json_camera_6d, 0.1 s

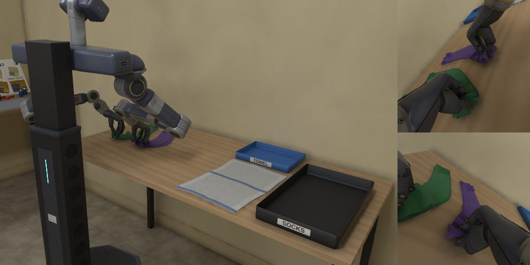R -306 43 1839, -9 91 40, 69 -23 68, 4, tips 16 27 124, 22 45 124, 3 46 124, -12 47 122, -28 49 109. L -447 8 1928, 2 97 23, -97 7 -22, 1, tips 14 -39 125, 22 -54 126, 4 -55 125, -13 -48 121, -28 -50 109. Base. Camera 661, 3 -95 -32
{"right": {"position": [-0.306, 0.043, 1.839], "rotation": [-0.716, -0.334, 0.613, 0.693, -0.233, 0.683], "gripper": 0.004, "thumb": [0.016, 0.027, 0.124], "index": [0.022, 0.045, 0.124], "middle": [0.003, 0.046, 0.124], "ring": [-0.012, 0.047, 0.122], "little": [-0.028, 0.049, 0.109]}, "left": {"position": [-0.447, 0.008, 1.928], "rotation": [0.227, 0.216, -0.950, -0.974, 0.066, -0.217], "gripper": 0.001, "thumb": [0.014, -0.039, 0.125], "index": [0.022, -0.054, 0.126], "middle": [0.004, -0.055, 0.125], "ring": [-0.013, -0.048, 0.121], "little": [-0.028, -0.050, 0.109]}, "base": [0.000, 0.000, 0.000]}

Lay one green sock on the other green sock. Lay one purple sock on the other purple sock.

{"right": {"position": [-0.299, 0.023, 1.835], "rotation": [-0.721, -0.334, 0.607, 0.686, -0.221, 0.693], "gripper": 0.000, "thumb": [0.016, 0.045, 0.119], "index": [0.020, 0.038, 0.121], "middle": [0.004, 0.043, 0.123], "ring": [-0.012, 0.048, 0.122], "little": [-0.028, 0.049, 0.109]}, "left": {"position": [-0.440, -0.012, 1.925], "rotation": [0.220, 0.216, -0.951, -0.975, 0.049, -0.215], "gripper": 0.000, "thumb": [0.017, -0.060, 0.117], "index": [0.020, -0.043, 0.122], "middle": [0.004, -0.052, 0.124], "ring": [-0.013, -0.047, 0.122], "little": [-0.028, -0.049, 0.109]}, "base": [0.000, 0.000, 0.000]}
